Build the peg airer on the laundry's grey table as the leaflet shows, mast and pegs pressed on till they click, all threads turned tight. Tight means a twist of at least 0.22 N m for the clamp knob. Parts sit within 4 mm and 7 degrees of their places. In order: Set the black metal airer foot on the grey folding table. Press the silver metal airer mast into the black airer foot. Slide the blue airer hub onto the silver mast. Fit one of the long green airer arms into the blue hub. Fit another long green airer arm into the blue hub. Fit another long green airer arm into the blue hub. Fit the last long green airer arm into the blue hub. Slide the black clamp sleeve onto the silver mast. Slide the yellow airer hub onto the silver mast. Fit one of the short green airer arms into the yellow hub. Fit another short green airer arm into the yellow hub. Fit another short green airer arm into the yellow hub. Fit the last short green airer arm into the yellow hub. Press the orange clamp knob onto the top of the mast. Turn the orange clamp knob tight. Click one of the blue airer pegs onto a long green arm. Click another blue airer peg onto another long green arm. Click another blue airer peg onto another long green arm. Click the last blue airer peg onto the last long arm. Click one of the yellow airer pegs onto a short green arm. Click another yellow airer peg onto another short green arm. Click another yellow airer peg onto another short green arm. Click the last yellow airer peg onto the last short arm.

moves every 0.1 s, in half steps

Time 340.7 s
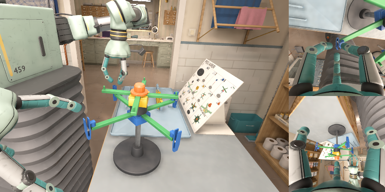C525 R461549303530581549447471580142t500418647i571541646m429541646e387515234 L477552403494600498563502422027t500521646i519489647m481489647e493496471

L576494586502458498500
L593516606503448496500
L600532615503444496500
L602544615503442496500
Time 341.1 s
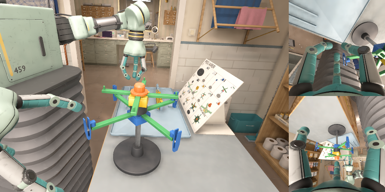C525 R461549303530581549447471580142t500418647i571541646m429541646e387515234 L492554417496600498581502441027t500522646i519489647m481489647e483499488

L602552615503442496500
L599560611505444497500
L597568608505446497500
L594580604505448497500
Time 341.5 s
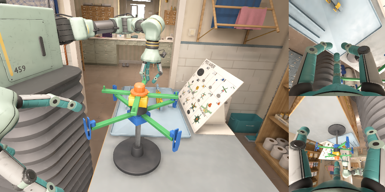C525 R461549303530582549447471580142t500418647i571541646m429541646e387515234 L512566439497600498597502475027t500522646i519489647m481489647e475506498

L586588598503450496500
L573594584503458496500
L556592565503468496500
L534578538503480496500
